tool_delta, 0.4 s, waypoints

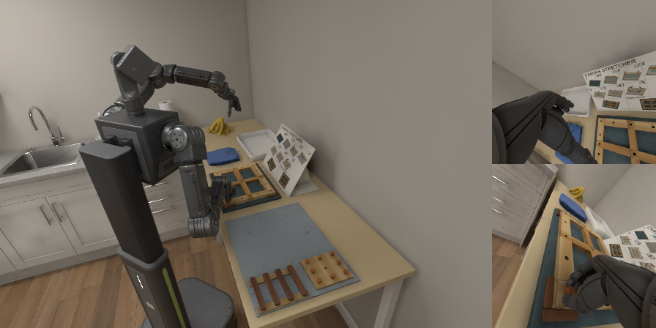R -164 812 1102, 0 100 2, 21 -2 98, 13, tips 13 27 104, 20 51 105, 6 52 105, -9 36 47, -18 35 42. L -95 406 1298, 0 100 0, -50 0 -86, 81, tips 13 10 103, 18 -89 104, 3 -90 105, -11 -90 102, -24 -88 86. Base. Camera 1682, -4 48 88, 100 8 0

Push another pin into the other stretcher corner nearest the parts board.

R494495476500500503520t500490500i500512500m500511500r500499503l500499503 L500500500500500500500 B500500500
